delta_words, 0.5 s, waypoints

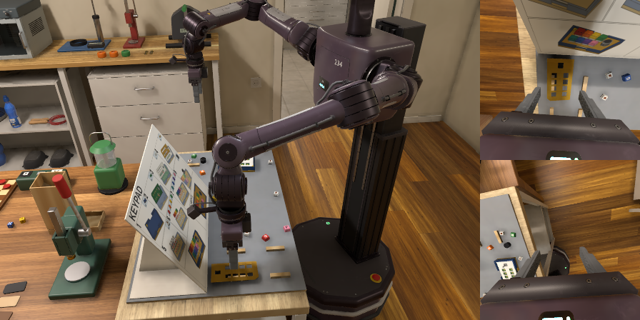R -187 612 1394, 0 100 0, 3 0 100, 77. L -36 707 646, 0 100 0, -3 0 100, 76. Base. Camera 800, -2 56 83, 100 3 0

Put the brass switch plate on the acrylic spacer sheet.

R right 0 tipaway 0 L left 2 down 17 near 2 ccw 2 B500500500
